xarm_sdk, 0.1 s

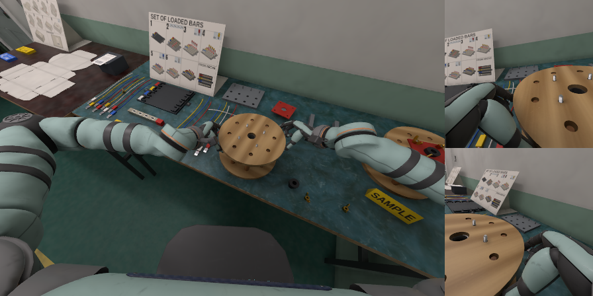R 462 -176 88, 3 59 -81, 100 3 7, 52, tips 16 -7 103, 13 80 106, 5 37 63. L 449 25 90, 11 -57 -81, -99 -8 -7, 57, tips 14 7 102, 13 -88 104, 5 -37 63. Base. Head 3 49. Camera 139 3 499, 55 3 -83, 5 -100 -1
right.set_servo_cartesian([462.0, -176.0, 88.2, 175.3, -35.9, 94.7])
right.set_gripper_position(549)
right.move_thumb(15.7, -6.6, 102.6)
right.move_index(13.3, 79.5, 105.7)
right.move_middle(5.3, 36.6, 62.6)
left.set_servo_cartesian([449.5, 25.5, 90.2, -175.0, -35.3, -88.0])
left.set_gripper_position(600)
left.move_thumb(14.0, 7.2, 102.3)
left.move_index(13.3, -87.9, 104.2)
left.move_middle(4.7, -36.7, 62.7)
base.move(0.0, 0.0, 0.0)
head.move(3.0, 48.6)

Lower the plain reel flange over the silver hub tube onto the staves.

right.set_servo_cartesian([461.7, -175.6, 84.7, 176.5, -35.9, 94.0])
right.set_gripper_position(536)
right.move_thumb(18.5, -6.0, 102.7)
right.move_index(14.3, 78.5, 106.0)
right.move_middle(5.2, 36.3, 62.7)
left.set_servo_cartesian([450.2, 25.0, 86.8, -176.3, -35.3, -87.3])
left.set_gripper_position(597)
left.move_thumb(16.8, 6.4, 102.9)
left.move_index(14.1, -89.0, 104.1)
left.move_middle(4.9, -36.6, 63.0)
base.move(-0.2, -0.2, 0.0)
